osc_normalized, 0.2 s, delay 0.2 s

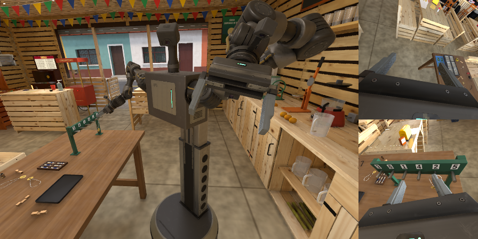R 306 -676 1045, 73 -47 -50, -52 -85 4, 68. L 406 566 1371, 77 29 -57, 48 -86 20, 110. Base. Camera 638 705 1467, -61 -70 -36, -74 67 -3

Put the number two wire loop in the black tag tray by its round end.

[-0.047, -0.033, -0.033, 0.009, -0.018, -0.047, -0.24, 0.000, 0.000, 0.000, 0.000, 0.000, 0.000, -1.00, 0.000, 0.000, 0.000]
